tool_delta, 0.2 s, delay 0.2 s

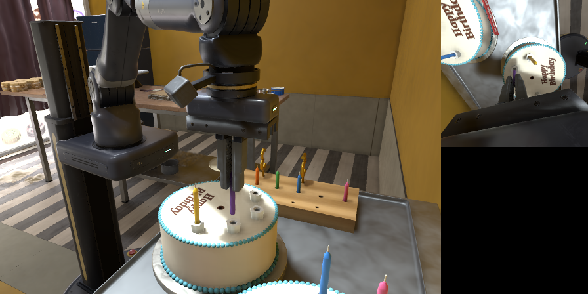R 12 192 384, 0 100 0, -90 -1 43, 7. Base. Camera 378, -1 35 94, 100 2 0

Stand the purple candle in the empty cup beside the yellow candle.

R498500501500500500500 B500500500
